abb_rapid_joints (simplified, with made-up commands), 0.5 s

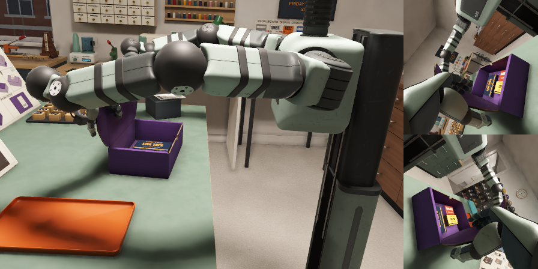R joints 100 29 46 49 -41 -87 -88, 557 -142 153, 1 42 -91, -52 78 36, 62, tips 13 2 105, 18 77 105, 3 76 105, -10 78 103. L joints 101 30 47 51 -32 -87 -95, 555 143 151, -1 -42 -91, 51 78 -37, 66, tips 12 0 105, 18 -78 105, 4 -79 105, -11 -80 102. Torso joints 712. Base. Camera 251 923 442, 8 -93 -36, -99 -10 5
T_ROB_R: MoveAbsJ [100.2,28.6,46.4,48.7,-40.9,-87.2,-87.8], v10, fine, tool0;
T_ROB_R: g_MoveTo 61.7;
T_ROB_R: Set_thumb [12.8,2.0,104.6];
T_ROB_R: Set_index [17.5,76.5,105.4];
T_ROB_R: Set_middle [3.3,76.2,105.1];
T_ROB_R: Set_ring [-9.9,77.6,102.7];
T_ROB_L: MoveAbsJ [101.4,29.5,46.9,51.2,-31.8,-87.0,-95.3], v10, fine, tool0;
T_ROB_L: g_MoveTo 66.2;
T_ROB_L: Set_thumb [12.5,0.2,104.7];
T_ROB_L: Set_index [17.8,-78.4,105.2];
T_ROB_L: Set_middle [3.7,-78.8,105.1];
T_ROB_L: Set_ring [-10.7,-79.7,102.1];
Set_torso [712.1];
Set_base [0.0,0.0,0.0];

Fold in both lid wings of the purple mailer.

T_ROB_R: MoveAbsJ [108.7,32.2,33.2,62.7,-46.7,-69.9,-84.6], v150, fine, tool0;
T_ROB_R: g_MoveTo 32.2;
T_ROB_R: Set_thumb [13.7,24.9,102.6];
T_ROB_R: Set_index [17.5,62.4,104.4];
T_ROB_R: Set_middle [3.3,66.3,104.1];
T_ROB_R: Set_ring [-9.9,77.4,102.7];
T_ROB_L: MoveAbsJ [109.2,34.3,37.2,65.6,-35.1,-71.8,-92.9], v150, fine, tool0;
T_ROB_L: g_MoveTo 53.1;
T_ROB_L: Set_thumb [12.6,-6.7,104.7];
T_ROB_L: Set_index [17.8,-71.9,105.2];
T_ROB_L: Set_middle [3.4,-73.0,105.1];
T_ROB_L: Set_ring [-10.6,-69.9,102.1];
Set_base [0.1,0.0,0.0];
